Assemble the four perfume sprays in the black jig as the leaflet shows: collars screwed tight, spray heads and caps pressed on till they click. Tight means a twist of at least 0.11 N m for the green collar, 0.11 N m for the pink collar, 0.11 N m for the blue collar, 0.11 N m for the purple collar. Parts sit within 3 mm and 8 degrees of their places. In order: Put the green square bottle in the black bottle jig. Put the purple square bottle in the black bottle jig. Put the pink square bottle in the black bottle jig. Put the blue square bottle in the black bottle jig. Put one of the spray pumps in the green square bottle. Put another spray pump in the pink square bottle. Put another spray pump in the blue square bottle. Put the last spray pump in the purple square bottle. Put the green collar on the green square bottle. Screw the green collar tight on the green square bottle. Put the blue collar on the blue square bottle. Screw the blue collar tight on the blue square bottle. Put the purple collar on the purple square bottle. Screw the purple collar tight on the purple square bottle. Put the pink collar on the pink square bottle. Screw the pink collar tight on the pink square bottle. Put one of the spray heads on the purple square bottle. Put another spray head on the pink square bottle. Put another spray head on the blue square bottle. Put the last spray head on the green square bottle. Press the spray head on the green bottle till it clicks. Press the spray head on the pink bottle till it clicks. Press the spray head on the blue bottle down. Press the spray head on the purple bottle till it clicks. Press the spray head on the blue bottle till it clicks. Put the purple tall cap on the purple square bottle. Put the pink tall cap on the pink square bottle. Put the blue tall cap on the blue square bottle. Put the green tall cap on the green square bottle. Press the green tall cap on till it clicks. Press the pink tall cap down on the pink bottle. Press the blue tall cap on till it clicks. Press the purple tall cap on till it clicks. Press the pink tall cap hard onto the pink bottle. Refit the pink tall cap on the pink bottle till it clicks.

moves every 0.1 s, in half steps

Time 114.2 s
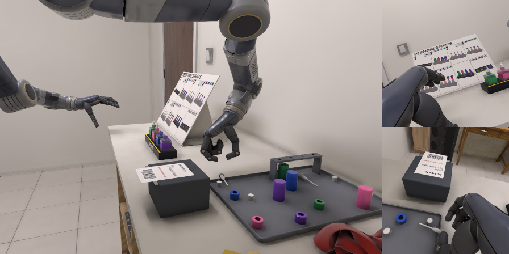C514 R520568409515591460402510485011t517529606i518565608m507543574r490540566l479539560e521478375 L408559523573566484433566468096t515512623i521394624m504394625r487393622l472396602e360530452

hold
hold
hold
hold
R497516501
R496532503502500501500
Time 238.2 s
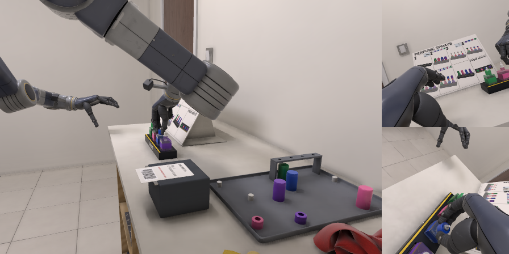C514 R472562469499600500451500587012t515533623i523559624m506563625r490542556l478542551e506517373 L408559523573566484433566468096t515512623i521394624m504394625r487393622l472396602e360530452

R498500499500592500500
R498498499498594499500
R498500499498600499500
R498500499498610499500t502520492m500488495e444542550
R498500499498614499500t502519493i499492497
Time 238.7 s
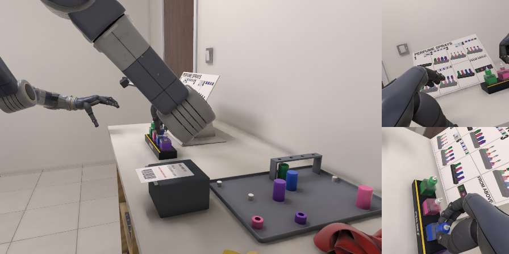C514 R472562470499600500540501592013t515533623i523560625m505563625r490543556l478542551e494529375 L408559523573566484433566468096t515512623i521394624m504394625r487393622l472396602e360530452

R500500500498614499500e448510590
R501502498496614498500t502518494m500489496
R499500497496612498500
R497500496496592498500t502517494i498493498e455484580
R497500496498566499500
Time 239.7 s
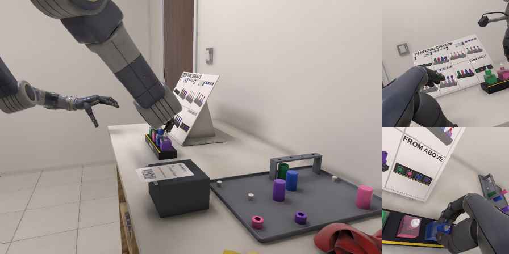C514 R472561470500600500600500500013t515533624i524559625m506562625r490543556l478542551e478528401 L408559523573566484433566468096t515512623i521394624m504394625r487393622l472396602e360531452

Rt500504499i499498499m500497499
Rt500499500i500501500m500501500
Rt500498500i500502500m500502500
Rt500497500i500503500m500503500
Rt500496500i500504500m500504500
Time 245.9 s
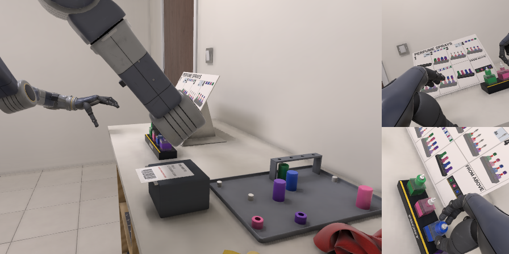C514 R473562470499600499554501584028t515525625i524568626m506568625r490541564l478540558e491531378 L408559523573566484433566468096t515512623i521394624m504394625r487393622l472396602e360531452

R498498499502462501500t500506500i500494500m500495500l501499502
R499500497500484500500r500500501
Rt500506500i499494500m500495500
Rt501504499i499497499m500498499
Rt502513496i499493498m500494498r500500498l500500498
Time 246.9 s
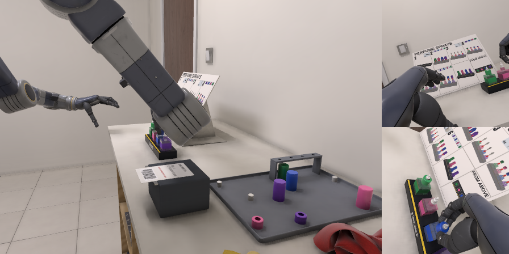C514 R473562470499600499544501590014t515533624i524562625m506562625r490540561l479540555e493530375 L408559523573566484433566468096t515512623i521394624m504394625r487393622l472396602e360530452

R499500497500550500500r500500497l500500498
R498502499500554500500t502516495m500492497l500500498
R498502499501554498500e480500546
R501502498499556497500t506517494m500492496r500501498l500501498
R504502497498556499500t508518494m500491496
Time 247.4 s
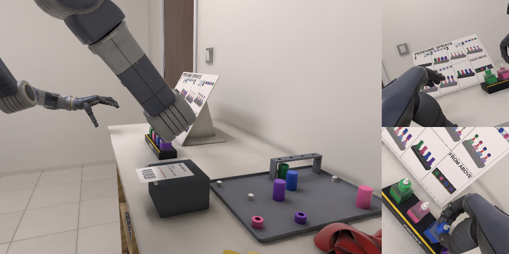C514 R472562470500600500582500557012t509534623i524560625m506562625r490541558l479540552e487532386 L407559523573566484433566467096t515512623i521394624m504394625r487393622l472396602e360531452

R501502498500554500500t509516494r500501498
R501500498500542500500t510515495m500492497r500501499l500501499
R502500496498522499500
Rt512515496r499501499
hold
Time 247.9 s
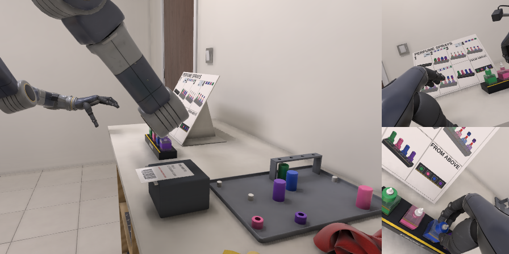C514 R472562470500600500594500535012t510533623i524561625m507560624r490542556l478542551e482531393 L408559523573566484433566468096t515512623i521394624m504394625r487393622l472396602e360531452

Rt512515496m499495498r500501499
Rt506508498i499496499m500498499
R500496500t499500500i500499500m500501500r500499500
R500494500t499499500i500501500m500502500r500499501
Rt500497500i500502500m500503500
R499480497502498501500t501497500i500504500m500504500
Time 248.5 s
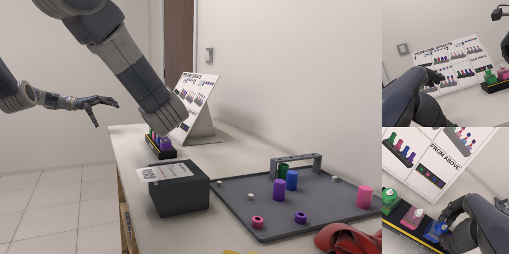C514 R473561470500600499594500535016t509531623i525563626m506562624r490542556l478542551e482531393 L408559523573566484433566467096t515512623i521394624m504394625r487393622l472396602e360531452

R499450497502494501500t502495500i500506499m500505500r500499502l500499501e516480513
R517442477499484502500t503496501i499504500m500504501l501497503
R541460443499470502500t504497501r500499505l501498505
R561482415498458504500t503498501i499501501m500502501l500499503e517538382
R571490400498448504500t502499500i500501500l500500502e467560356
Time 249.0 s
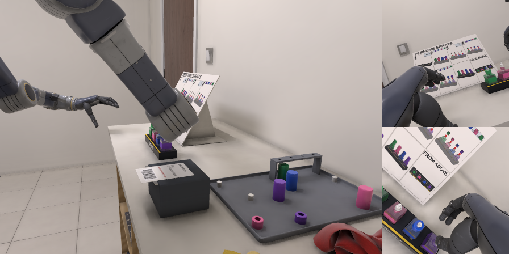C514 R480551460498600499584502554027t514526624i524568626m506568625r490540561l479539555e488533380 L408559524573566484433566467096t515512623i521394624m504394625r487393622l472396602e360530452

R571494400499444502500r500500502l500500502e421564366
R567494407500444500500r500500502e418544394
R564496412498444499500t501499500m500501500r500500502l501500502
R567498411496438498500r500500502
R570498406496432500500r500500502l500500502
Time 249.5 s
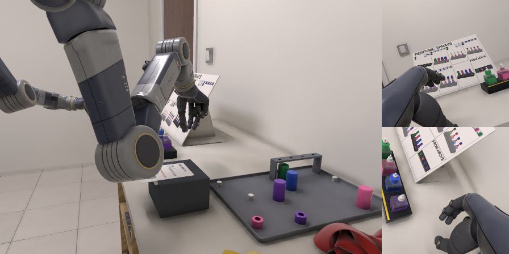C514 R498550435498600497544504590029t515525624i524569625m506569625r490540564l479539558e471543352 L408559523573566484433566467096t515512623i521394624m504394625r487393622l472396602e360530452

R572500402496430500500r500500502
R569500403496428500500l500500501
R566498406496428500500
R565498407497428501500t500499500i500501500m500501500e565450450
R565498407497428501500
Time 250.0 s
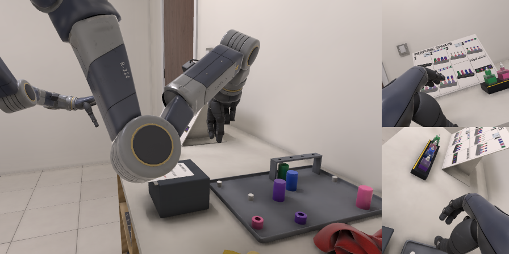C514 R518550409501600493479507598030t515524624i524569625m506570625r490540566l479539559e482535338 L408559523573566484433566468096t515512623i521394624m504394625r487393622l472396602e360530452

R566498406496430498500
R566500404496430498500
R567500402496430498500
R570500401496430498500e560424473
R571500400499434497500e561402462
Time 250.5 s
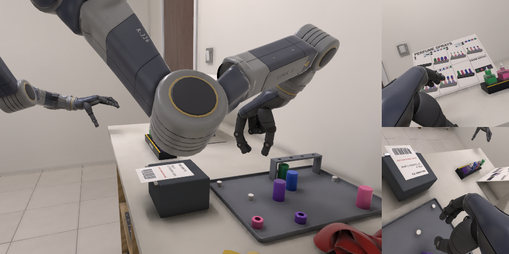C514 R535550386506600493428509569031t515524624i524570625m506570625r490540566l479539559e498518330 L408559523573566484433566468096t515512623i521394624m504394625r487393622l472396602e360530452

R569506399499440497500e555390461
R565518403499446497500e545400479
R552540423499456497500e530442502
R534556448499468497500e518484516
R516560474499478497500
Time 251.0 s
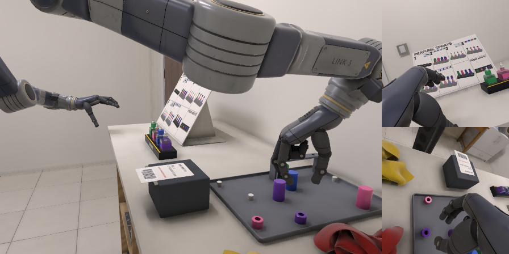C514 R553558361510599497404511525031t515524624i524570625m506570625r490540566l479539559e508499326 L408559523573566484433566468096t515512623i521394624m504394625r487393622l472396602e360530452

R503548490499486497500
R499526497
hold
hold
hold
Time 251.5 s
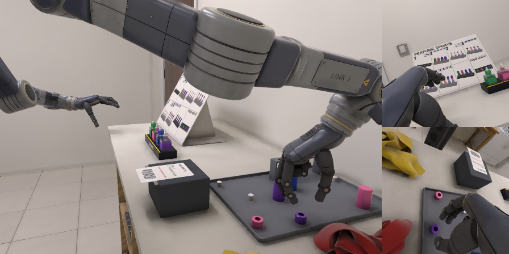C514 R554565360511599498403512519031t515524624i524570625m506570625r490540566l479539559e508501328 L408559523573566484433566468096t515512623i521394624m504394625r487393622l472396602e360530452

hold
hold
R495498502
hold
R496498500
R496498500
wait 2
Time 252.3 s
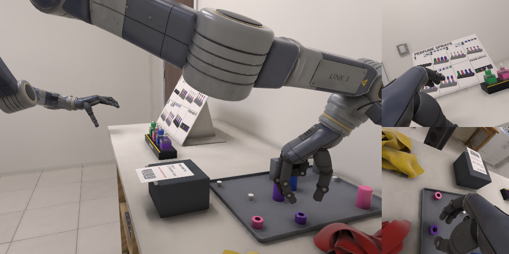C514 R553565360511599497403512519031t515524624i524570625m506570625r490540566l479539559e508501328 L408559523573566484433566468096t515512623i521394624m504394625r487393622l472396602e360530452

R496514498500498500500
R496530500
R497536501
R498534499
R498530499
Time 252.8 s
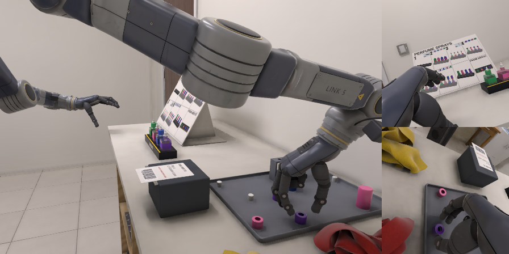C514 R553572360511599497402511518031t515524624i524570625m506570625r490540566l479539559e508504330 L408559523573566484433566468096t515512623i521394624m504394625r487393622l472396602e360530452

R496522500
R496510498
hold
R498498499
Rt500504500i500496500m500496500
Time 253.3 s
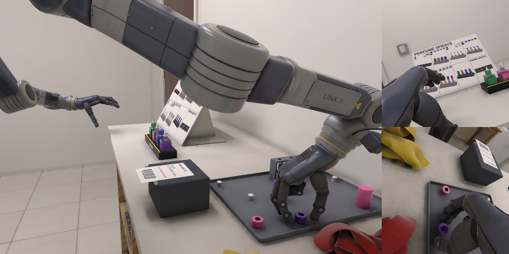C514 R553575360511599497402512518031t515524624i524570625m506570625r490540566l479539559e507505331 L408559523573566484433566468096t515512623i521394624m504394625r487393622l472396602e360531452

Rt500505500i500495500m500495500
Ri500494500m500495500
Rt500504500i500494500m500495500
R497498501501500498500t500504500m500495500
Rt500504500
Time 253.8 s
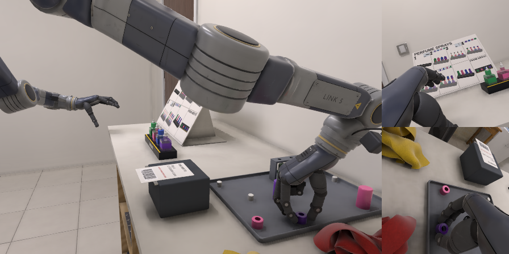C514 R553575361512599498402512518017t515530625i524562626m506563626r490540566l479539559e507505331 L408559523573566484433566468096t515512623i521394624m504394625r487393622l472396602e360531452

Rt500506499i499496499m500497499
Rt502519493i498490496m499491495r500500497l500501498
Rt503528488i498486494m499487493l501500497
Rt502522491i498489496m499490495r500500497l501501497
Rt501521492i498488496m500489496r500500497l501501498
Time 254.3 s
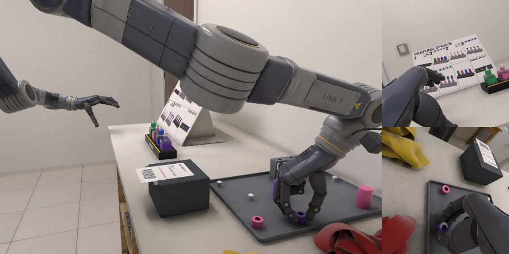C514 R553575361512599498402512518013t516533623i524561625m506561625r490540563l479540556e507505331 L408559523573566484433566468096t515512623i521394624m504394625r487393622l472396602e360530452

Ri498487496r500500497l500500498
Rt501520493r500500497l500500498
Rt501519493i498488496m500490495r500500497l500500498
Rt501516495i498491497m499491496l500501498
Rt501514496i498492497m499493497r500501497l500501498
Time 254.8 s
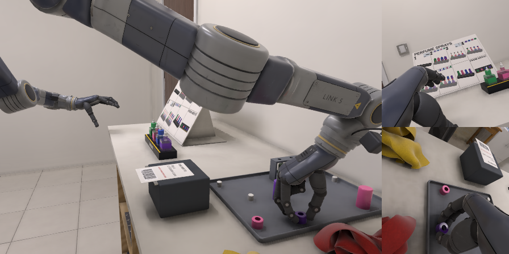C514 R553575361512599498402512518013t515532624i524560625m506561625r490540559l479540553e507505331 L408559523573566484433566468096t515512623i521394624m504394625r487393622l472396602e360530452

Rt501512496l500501498
R494482503500498500500t501511497i498493498m500494498
R487456511i499494498r499501499l500501499e500484487
R473438531500492500500t501513496i499493498e499480481
R453432554500484500500r499502499e500486487
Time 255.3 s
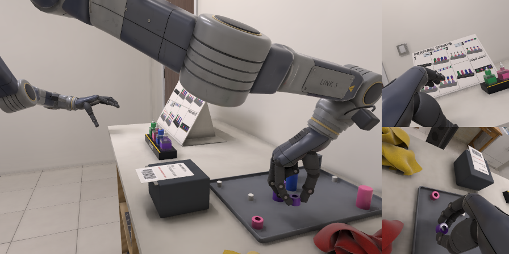C514 R551568364512599498402512515014t515531624i524560625m506561625r490542556l478542551e507503328 L408559523573566484433566468096t515512623i521394624m504394625r487393622l472396602e360530452

R438440576500476500500e510474494
R429452587500470500500e525448504
R425462591500464500500e534444522
R421466594501462503500e535448537
R423468595501460503500e536462555
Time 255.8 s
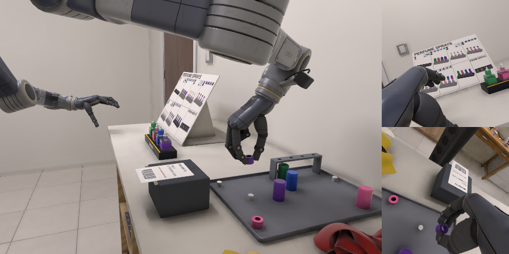C514 R530554390512599501402512483014t515532624i524560625m506561625r490543556l478542551e513491331 L408559523573566484433566468096t515512623i521394624m504394625r487393622l472396602e360530452

R423472595502458501500e533480570
R422478597502456501500e530490584
R420484596500456500500e530476597
R420490596500456500500e525474608
R422492597502456501500t500512497e514486616
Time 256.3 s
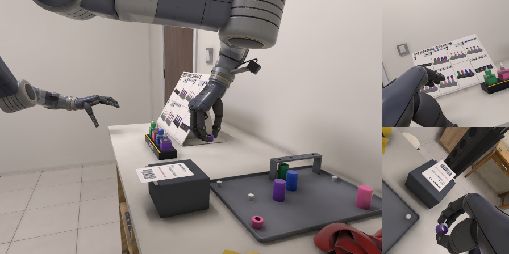C514 R509550417511599506418512444014t515532624i524560625m506561625r490543556l478542551e521485354 L408559523573567484433566468096t515512623i521394624m504394625r487393622l472396602e360530452

R422496597502456501500e501498623
R423498595500458500500e489500628
R423500595500462500500t501512497i499494498e477504626
R423498595502466501500t501511497m500495498e466504620
R427500588502470501500t501510497i499495498e457498615
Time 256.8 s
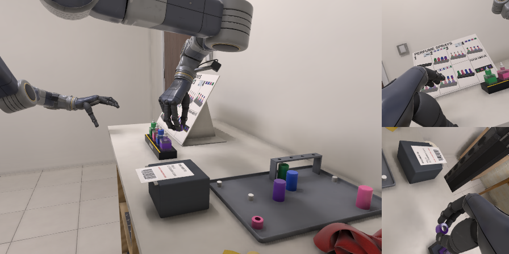C514 R488550443507599509443511419014t515531624i524560625m506561625r490543556l478542551e517485387 L408559523573567484433566468096t515512623i521394624m504394625r487393622l472396602e360530452

R437502577502476501500t501509497m500496498
R449506562503484499500
R461512545503490499500t501510497
R477512526500494500500t502514496i498493498m500494497
R490506511t502517495i498492498m500492497
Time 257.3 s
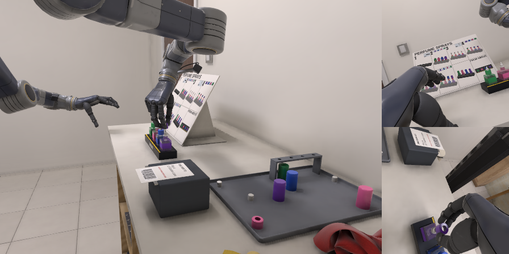C514 R477552457506599510453511413014t515531624i524560625m506561625r490543556l478542551e506486406 L408559523573566484433566468096t515512623i521394624m504394625r487393622l472396602e360530452

Rt502518494i498491497
hold
R500498496t501516495
R502498496t501514496i499492497
R503500499496500500500m500493497
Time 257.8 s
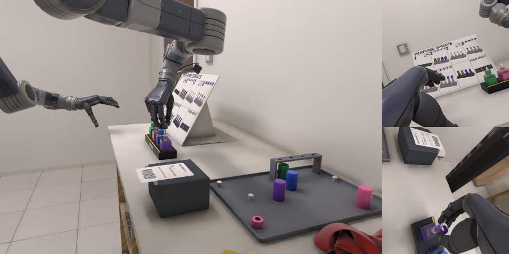C514 R477552457506599510453512413014t515532624i524560625m506561625r490543556l478542551e506486406 L408559523573566484433566468096t515512623i521394624m504394625r487393622l472396602e360530452

R504502500494500499500t501513496
R501504498i498493498m499494497
R499508497t501512496i498494498
R499512497m499495498
R499516497
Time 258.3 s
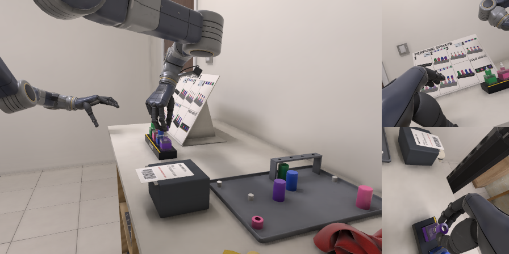C514 R478555457506600507453509412014t515531624i523560625m506561625r490543556l478542551e505487408 L408559523573566484433566468096t515512623i521394624m504394625r487393622l472396602e360530452

R501518498t502515495i499492497m500493497
R501516498t502517495i499491497m500492497
R499514497t502518495i498490497
R499512497e495502504
R499508497t502517495e496496507
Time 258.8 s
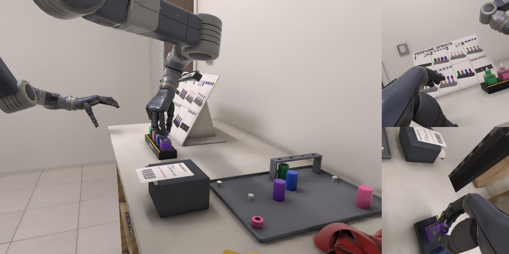C514 R478558457506600507453509412013t515531624i523559625m506560625r490543556l478542551e504489408 L408559523573566484433566468096t515512623i521394624m504394625r487393622l472396602e360530452

R499508497t501515495i499492497m500494497e497498505
Rt501514496i499494498m500495498e496506503
Rt501512496i499495498m500496499
Rm500497499
hold
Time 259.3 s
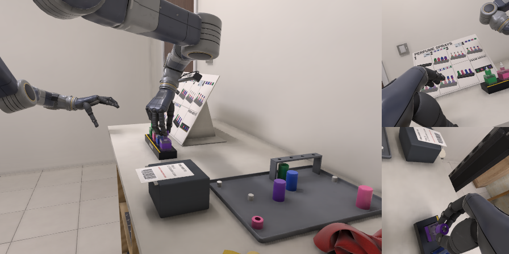C514 R477559457506600507453509412014t515530624i523559625m506560624r490543556l478542551e504489408 L408559523573566484433566468096t515512623i521394624m504394625r487393622l472396602e360530452

Rt501517495i499494498m500496498
R501502498t502522493i499492498m500493498
R501498498t502523492i499491497m500492497
R499494497i498490497
R500492496t502520494
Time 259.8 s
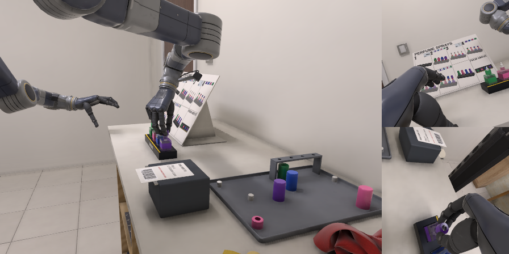C514 R477558457506600507453509412013t515532624i524560625m506561625r490543556l478542551e504489408 L408559523573566484433566467096t515512623i521394624m504394625r487393622l472396602e360530452

R498492495t501517494i498490497m500492497
Rt501515495i499491497m500493497
Rt501513496i499492497m500494498
Rt501511497i499493498m500495498
Rt501510497i499494498m500496498
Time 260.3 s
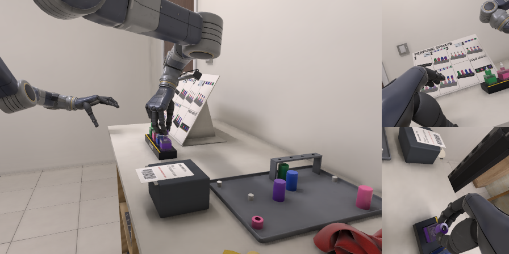C514 R477557456506600507453509412014t515531624i524560625m507561625r490543556l478542551e505488408 L408559523573566484433566468096t515512623i521394624m504394625r487393622l472396602e360530452

Rt501509497i499495498
Rt501509498m500496499
R502500496t501510497
Rt501514496i498493498m499494498
R500500496m499493497
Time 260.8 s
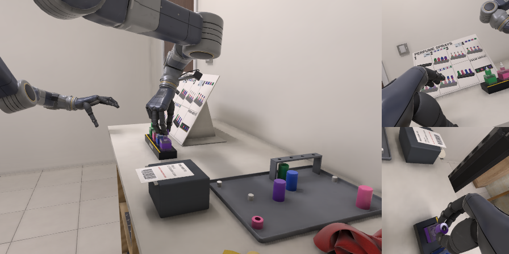C514 R478558456506600507453509412014t515531624i524560625m507561626r490543556l478542551e505488407 L408559523573566484433566468096t515512623i521394624m504394625r487393622l472396602e360530452

hold
R499498497m500494497
Rt501512497m500494498
R499498502
R498498504498500499500m500495498
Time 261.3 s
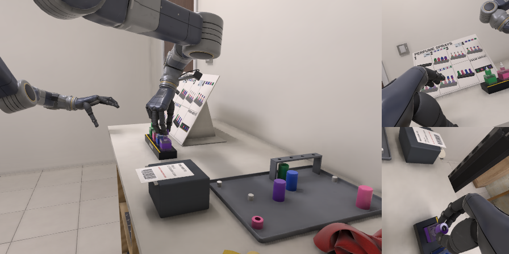C514 R478557457506600507453509412014t515531624i523560625m506561625r490543556l478542551e505488407 L408559523573566484433566468096t515512623i521394624m504394625r487393622l472396602e360530452

Rt501511497i499494498
R498500499t501510497m500496498
R501502498t501509497i499495498
hold
R499504497
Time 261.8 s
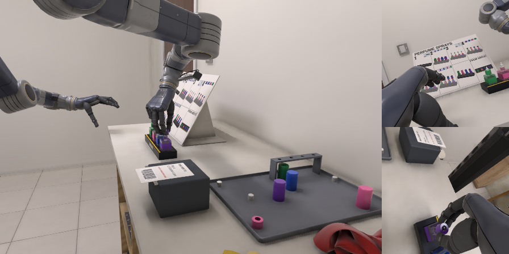C514 R478558457507600506453509412014t515531624i524560625m506561625r490543556l478542551e504488408 L408559523573566484433566468096t515512623i521394624m504394625r487393622l472396602e360530452

R499506497t501513496i499493498m500494498
R499506497t502517495i499491497m500493497
R499506497t502518494m500492497
R499506497i498491497
Rm500493497
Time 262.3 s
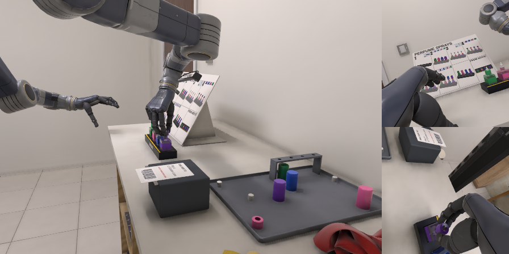C514 R477559457507600506453509412013t515531624i524559625m507560625r490543556l478542551e504489408 L408559523573566484433566468096t515512623i521394624m504394625r487393622l472396602e360530452

hold
hold
R501498498
R501494498
R499492497
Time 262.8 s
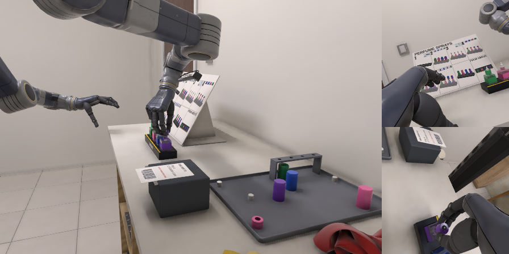C514 R478558457507600506453509412013t515532624i524560625m507561625r490543556l478542551e504489408 L408559523573566484433566467096t515512623i521394624m504394625r487393622l472396602e360530452

R500492496t502516495i498492497m499493498
R500496496
hold
R498502499
hold
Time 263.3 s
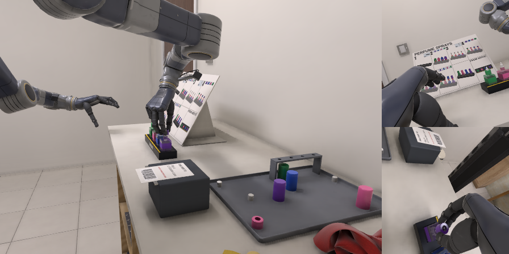C514 R477558457507600506453509412014t515532624i523560625m506561625r490543556l478542551e504489408 L408559523573566484433566468096t515512623i521394624m504394625r487393622l472396602e360530452

R499500497t501515496i499492498m500494497
Rt501514496
R500500496
Rt501513496
Rt501511497i499493498m500495498
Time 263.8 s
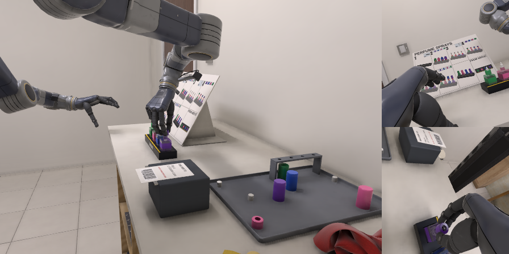C514 R478558457507600506453509412014t515532624i523560626m506561625r490543556l478542551e504489408 L408559523573566484433566468096t515512623i521394624m504394625r487393622l472396602e360530452

R501500498i499494498
Rt501510498
R498500499t501509498m500496499
R498502499i499495498
R499504497t501508498m500497499
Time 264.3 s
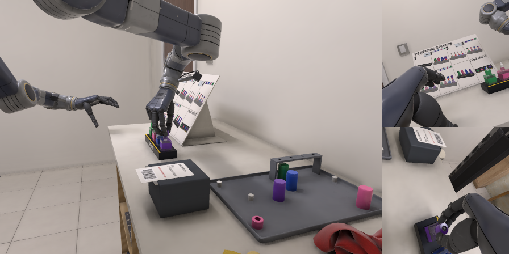C514 R478559457507600506453509412014t515531624i524560625m506561626r490543556l478542551e504489408 L408559523573566484433566468096t515512623i521394624m504394625r487393622l472396602e360530452

R499504497t501507498i499496499
R499502497t501506498i499497499m500498499r500500501
R499502497l501499501
Rt500507498
Rt501510497i499494498m500496498
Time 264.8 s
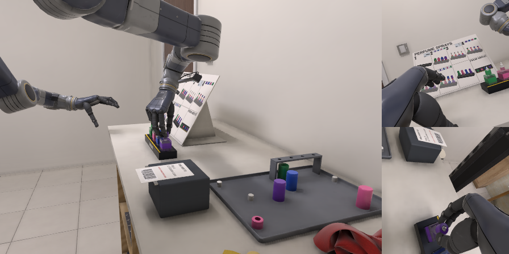C514 R478559457507600506453509412015t515531624i523560625m506561625r490543557l479541552e504490408 L408559523573566484433566468096t515512623i521394624m504394625r487393622l472396602e360530452

Rt501514496i499492498m500494498
R499498497502504501500t501516495i499492497m500493497r500500499l500501499
R499498497500522500500i499492497e505498494
R499496497500548500500
R498496499500576500500t502515496
R498500499500598500500e532522440
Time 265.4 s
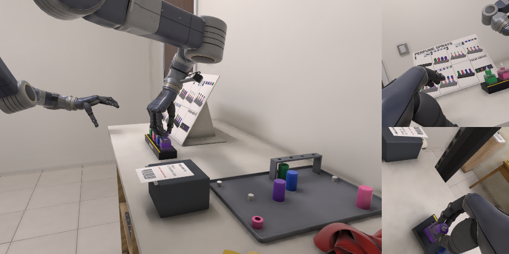C514 R477559457508600504426509433014t514531624i524559625m507561625r490543556l478542551e507492403 L408559523573566484433566467096t515512623i521394624m504394625r487393622l472396602e360531452

R497500496500606500500
R497498496502608501500t503514496i498494498m499494498e535522417
R498498499503610499500t503512496
R498498499500608500500t503511497i499495499m499495498e523516413
R496498500500606500500
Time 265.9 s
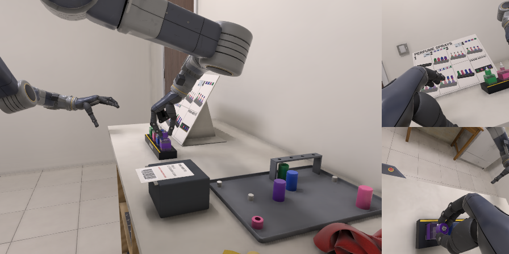C514 R477559456508600495404509527014t515531624i524560625m506561625r490543556l478542551e515497381 L408559523573566484433566468096t515512623i521394624m504394625r487393622l472396602e360530452

R497500501500604500500i499494498e515498429
R497500501502596501500
R498498499503588499500t501510497e504502457
R496498498501584498500i499495498
R496498498500582500500t502511497
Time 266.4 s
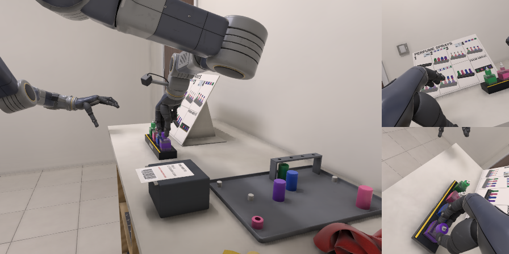C514 R477560457502600491460509591014t515531624i524560625m506561625r490543556l478542551e518497367 L408559523573566484433566468096t515512623i521394624m504394625r487393622l472396602e360530452

R497498501499582502500t502512496i499494498
R497500501500588500500t502514496m500495498
R500500500500596500500i499493498m500494498
R500498500498604499500t502515495i498492497
R500500500498608499500e458556566
